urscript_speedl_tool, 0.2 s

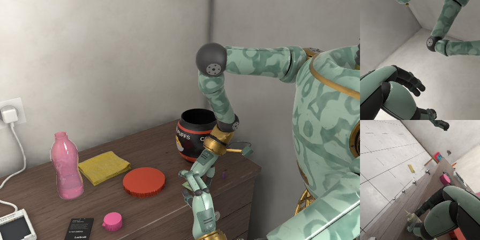R 56 581 705, 0 100 -1, -81 0 -58, 5, tips 13 26 105, 13 51 105, 6 37 57. L 13 446 565, -47 0 88, 1 100 0, 34, tips 12 -16 104, 18 -62 105, 4 -63 105. Camera 599, 0 46 89, 100 0 0

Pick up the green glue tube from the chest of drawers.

speedl(in_tool([-0.002, 0.009, -0.108, 0.01, 0.01, -0.13]), a=5) # right
rq_move(255) # right
set_thumb([0.000, 0.000, 0.000]) # right
set_index([0.000, 0.000, 0.000]) # right
set_middle([0.000, 0.000, -0.007]) # right
speedl(in_tool([0.000, 0.000, 0.000, 0.00, 0.00, 0.00]), a=5) # left
rq_move(147) # left
set_thumb([0.000, 0.000, 0.000]) # left
set_index([0.000, 0.000, 0.000]) # left
set_middle([0.000, 0.000, 0.000]) # left
